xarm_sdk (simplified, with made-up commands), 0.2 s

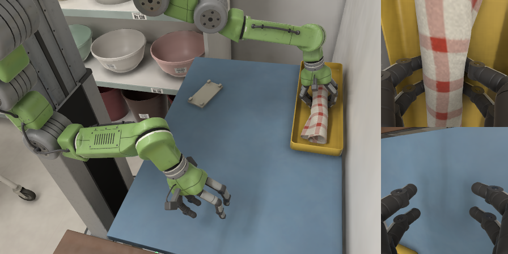R 449 -195 89, 42 0 -91, -91 0 -42, 69, tips 18 -42 147, 18 42 147, -18 43 147, -18 -42 147. L 679 337 25, 26 0 -97, -97 -3 -26, 39, tips 18 25 146, 18 -30 147, -18 -29 147, -18 26 146. Base. Camera 625 -586 818, -31 63 -71, 94 33 -11
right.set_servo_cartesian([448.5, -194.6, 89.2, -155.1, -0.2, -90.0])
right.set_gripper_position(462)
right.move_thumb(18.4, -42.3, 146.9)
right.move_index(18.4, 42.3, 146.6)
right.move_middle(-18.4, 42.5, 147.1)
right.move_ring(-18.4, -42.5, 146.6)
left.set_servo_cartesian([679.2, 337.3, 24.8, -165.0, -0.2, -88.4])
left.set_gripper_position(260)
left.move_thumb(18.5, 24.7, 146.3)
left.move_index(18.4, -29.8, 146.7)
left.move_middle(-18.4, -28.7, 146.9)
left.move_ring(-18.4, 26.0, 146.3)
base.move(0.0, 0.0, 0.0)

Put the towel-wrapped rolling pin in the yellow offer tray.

right.set_servo_cartesian([448.6, -194.6, 89.2, -155.1, -0.1, -90.0])
right.set_gripper_position(466)
right.move_thumb(18.4, -42.5, 146.9)
right.move_index(18.4, 42.6, 146.6)
right.move_middle(-18.4, 42.9, 147.1)
right.move_ring(-18.4, -42.8, 146.6)
left.set_servo_cartesian([679.6, 337.3, 24.7, -165.0, -0.2, -88.4])
left.set_gripper_position(161)
left.move_thumb(18.5, 6.2, 140.1)
left.move_index(18.4, -2.1, 137.0)
left.move_middle(-18.4, 1.0, 136.3)
left.move_ring(-18.4, 0.5, 137.1)
base.move(0.1, 0.0, 0.0)
